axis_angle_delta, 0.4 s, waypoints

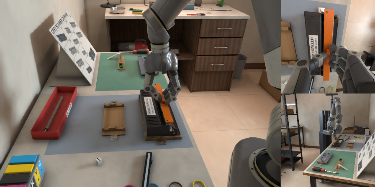R 423 -272 98, -11 -5 -99, -88 -47 12, 5, tips 0 -15 174, 30 12 179, 0 13 178, -30 12 179. Camera 219 455 547, 32 -80 -51, -92 -38 2

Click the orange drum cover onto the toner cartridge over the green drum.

position: -0.1 0.0 -0.4; rotation: -0.99 -0.09 -0.06 0.2; gripper: 0.0; thumb: 0.0 2.9 -1.6; index: 0.0 -1.9 -0.9; middle: 0.0 -1.8 -0.8; ring: 0.0 -1.9 -0.9
